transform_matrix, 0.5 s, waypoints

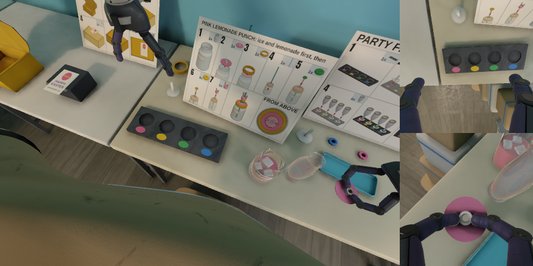R 308 -324 76, -29 54 -79, 83 56 8, 15, tips 0 -17 130, 0 14 130. L 370 293 269, 0 0 -100, 0 -100 0, 126, tips 0 75 146, 0 -74 147. Base. Camera 82 22 580, 44 17 -88, 37 -93 0
right matrix: -0.483 0.826 -0.292 0.308 0.627 0.559 0.543 -0.324 0.612 0.079 -0.787 0.076; gripper: 0.015; thumb: 0.000 -0.017 0.130; index: 0.000 0.014 0.130
left matrix: 1.000 0.001 -0.002 0.370 0.001 -1.000 0.000 0.293 -0.002 0.000 -1.000 0.269; gripper: 0.126; thumb: 0.000 0.075 0.146; index: 0.000 -0.074 0.147
base: 0.000 0.000 0.000

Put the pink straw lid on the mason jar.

right matrix: -0.546 0.772 -0.325 0.338 0.560 0.625 0.545 -0.267 0.624 0.116 -0.773 0.172; gripper: 0.000; thumb: 0.000 -0.014 0.129; index: 0.000 0.009 0.128
